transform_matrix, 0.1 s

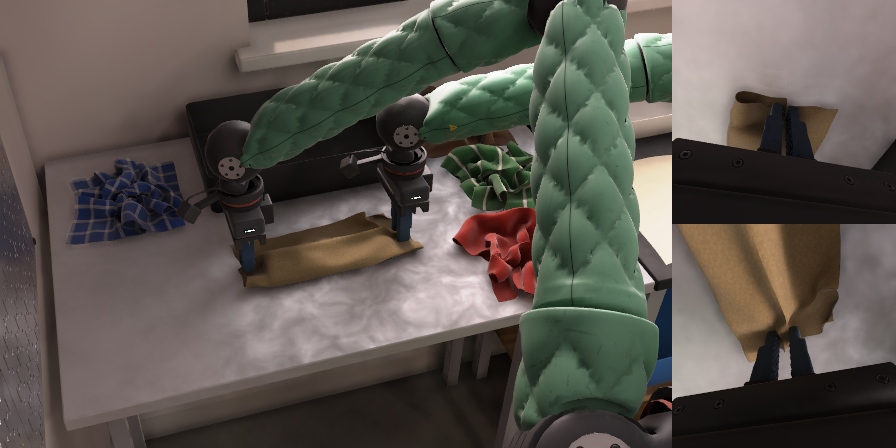R 679 320 14, -4 -1 -100, 98 21 -4, 13. L 627 571 14, -3 -1 -100, 98 20 -3, 6. Camera -356 519 943, 75 -7 -66, -9 -100 0
right matrix: -0.209 0.977 -0.043 0.679 0.978 0.209 -0.009 0.320 0.000 -0.043 -0.999 0.014; gripper: 0.013
left matrix: -0.203 0.979 -0.033 0.627 0.979 0.203 -0.008 0.571 -0.001 -0.033 -0.999 0.014; gripper: 0.006

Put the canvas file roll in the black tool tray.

right matrix: -0.209 0.977 -0.044 0.677 0.978 0.209 -0.010 0.319 0.000 -0.045 -0.999 0.013; gripper: 0.008
left matrix: -0.203 0.979 -0.034 0.625 0.979 0.203 -0.008 0.571 -0.001 -0.035 -0.999 0.012; gripper: 0.003
